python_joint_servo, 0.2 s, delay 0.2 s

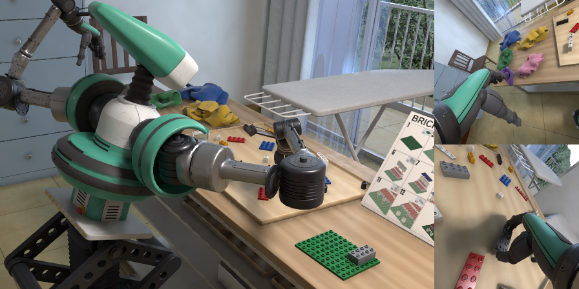R joints 117 68 -99 124 79 -54 24, 514 -150 33, 0 0 -100, 80 61 0, 59, tips 15 11 124, 23 84 126, 7 84 125, -9 40 59, -21 40 54. L joints 115 133 -33 124 111 -109 21, 196 471 289, -2 0 -100, -90 -43 2, 96, tips 15 12 123, 21 -106 124, 4 -106 125, -13 -107 122, -28 -104 102. Torso joints 118. Base. Camera -512 -1130 719, 57 72 -39, 80 -60 5
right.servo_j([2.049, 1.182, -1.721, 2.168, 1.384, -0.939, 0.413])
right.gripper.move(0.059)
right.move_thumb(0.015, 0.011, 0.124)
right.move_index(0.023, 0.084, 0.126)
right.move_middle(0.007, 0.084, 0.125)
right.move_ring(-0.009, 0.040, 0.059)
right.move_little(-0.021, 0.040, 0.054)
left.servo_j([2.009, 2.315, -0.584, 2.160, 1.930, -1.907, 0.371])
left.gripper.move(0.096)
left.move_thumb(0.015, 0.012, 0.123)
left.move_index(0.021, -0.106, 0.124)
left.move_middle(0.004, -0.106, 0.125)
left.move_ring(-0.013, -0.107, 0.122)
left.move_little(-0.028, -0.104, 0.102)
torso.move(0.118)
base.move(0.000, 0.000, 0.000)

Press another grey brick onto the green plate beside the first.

right.servo_j([2.078, 1.181, -1.684, 2.165, 1.437, -0.984, 0.399])
right.gripper.move(0.044)
right.move_thumb(0.016, 0.028, 0.123)
right.move_index(0.023, 0.074, 0.124)
right.move_middle(0.007, 0.075, 0.123)
right.move_ring(-0.010, 0.041, 0.057)
right.move_little(-0.021, 0.040, 0.052)
